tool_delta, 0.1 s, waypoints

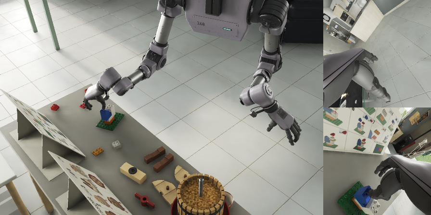R -371 1091 1300, 3 99 16, -99 1 14, 50, tips 15 14 125, 23 79 125, 5 80 125, -11 41 66, -27 38 60. L 461 1101 1074, 15 98 12, -73 3 69, 96, tips 15 12 123, 26 -105 124, 5 -106 125, -16 -106 122, -40 -102 103. Base. Camera 1212, -3 65 76, 100 5 0

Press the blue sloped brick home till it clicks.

R496497517498499500499t500500500i500500500m500499500r500500500l500500498 L499500501501501500500 B500500500
